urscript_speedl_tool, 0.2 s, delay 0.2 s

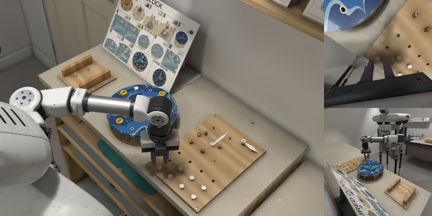R 8 981 730, 1 100 1, 100 -1 10, 25. Base. Camera 1020, 1 72 70, 100 -2 0

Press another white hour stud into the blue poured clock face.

speedl(in_tool([0.002, 0.000, 0.020, 0.02, -0.02, 0.00]), a=5)
rq_move(197)
set_base([0.000, 0.000, 0.00])
